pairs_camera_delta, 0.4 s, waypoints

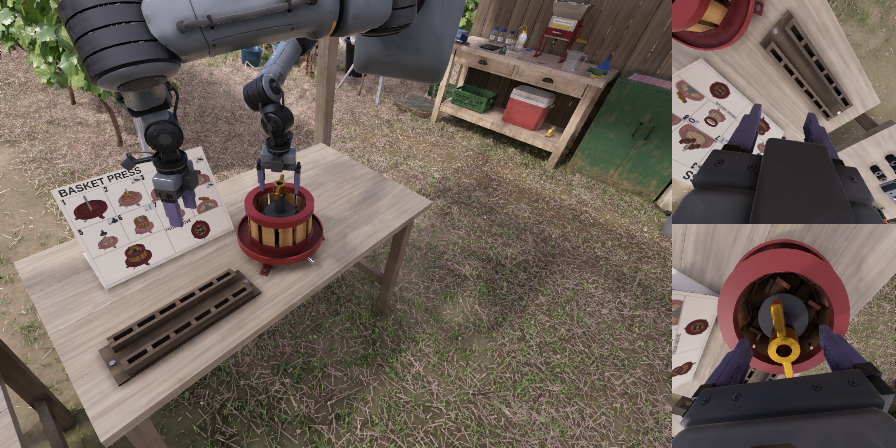R -171 -113 1050, -8 77 63, 100 7 4, 94. L -367 -28 831, -9 77 64, -12 63 -77, 62. Base. Camera 1610, 8 -77 -63

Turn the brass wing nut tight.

R: position x=-43 y=+25 z=-35 rotation rx=+0.8 ry=-5.9 rz=-4.3 grip=+1 | L: position x=+0 y=+1 z=+0 rotation rx=+0.0 ry=+0.1 rz=-0.1 | base forward=+0 left=+1 turn_left=+0.0
